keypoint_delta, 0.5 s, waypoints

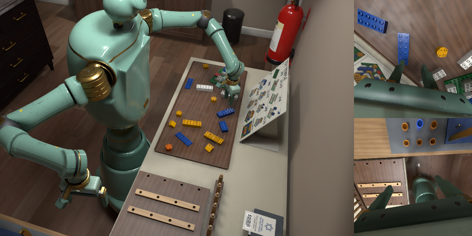R -273 866 457, 0 100 0, -99 0 11, 110. L 299 1015 1132, 1 100 1, -31 -1 95, 44. Base. Camera 1091, 2 72 70, 100 -2 0

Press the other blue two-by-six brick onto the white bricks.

R500500500 L491517460493501496509501502
